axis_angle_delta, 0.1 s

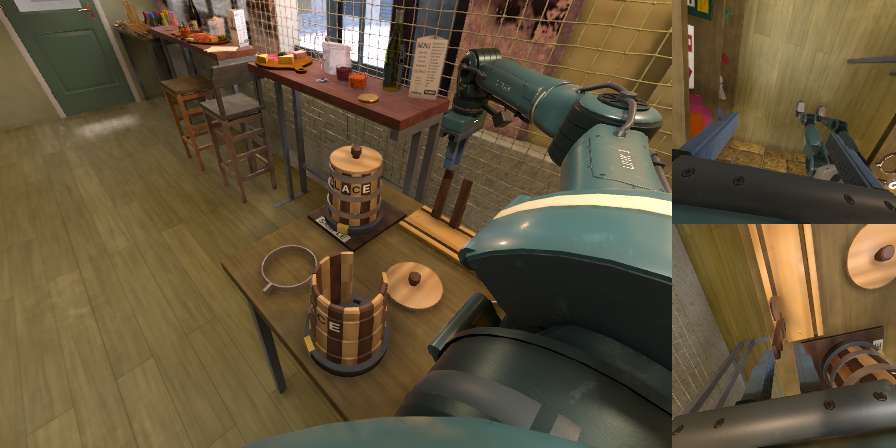R 370 -702 1060, 0 1 -100, 1 100 1, 26. L 372 411 1297, 0 0 -100, 0 -100 0, 110. Base. Head -43 41. Camera 91 -58 1423, 55 -51 -66, -68 -73 0

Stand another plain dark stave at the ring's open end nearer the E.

right position: 0.3 -1.1 -2.8; rotation: -0.78 -0.19 -0.59 0.8
left position: 0.0 0.0 0.0
base: 0.0 0.0 0.0
head: 0.1 0.0
